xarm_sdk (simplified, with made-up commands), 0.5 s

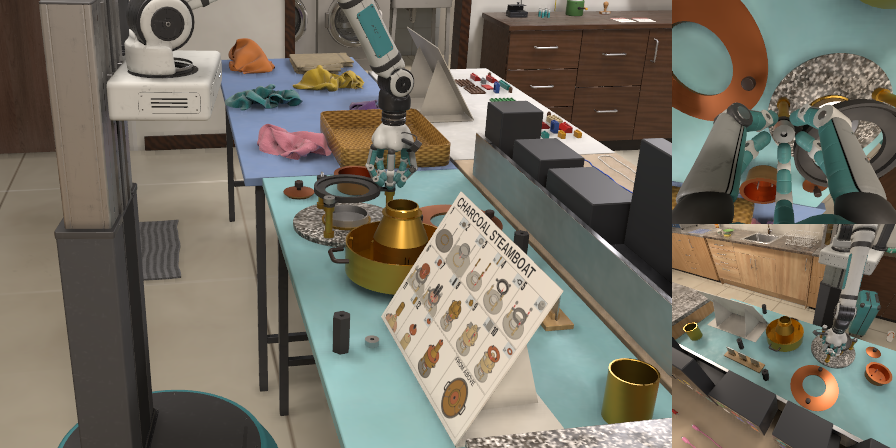R 575 210 120, -1 0 -100, -90 44 0, 33, tips 0 -25 146, 24 -8 147, 13 19 146, -14 20 146, -24 -8 147. Base. Camera 325 -1762 847, 5 92 -39, 100 -5 2
arm.set_servo_cartesian([575.3, 210.5, 120.1, 179.7, -0.2, -116.4])
arm.set_gripper_position(177)
arm.move_thumb(0.0, -25.3, 146.3)
arm.move_index(23.9, -7.8, 146.5)
arm.move_middle(13.4, 18.9, 145.7)
arm.move_ring(-14.5, 20.2, 146.4)
arm.move_little(-24.2, -7.9, 146.6)
base.move(0.0, 0.0, 0.0)

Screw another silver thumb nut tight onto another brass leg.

arm.set_servo_cartesian([575.0, 210.5, 117.8, 180.0, -0.2, -119.6])
arm.set_gripper_position(113)
arm.move_thumb(0.0, -18.5, 146.3)
arm.move_index(16.3, -5.1, 146.7)
arm.move_middle(11.0, 15.2, 146.7)
arm.move_ring(-9.8, 13.9, 146.6)
arm.move_little(-16.2, -4.9, 146.8)
base.move(0.0, -0.1, 0.0)
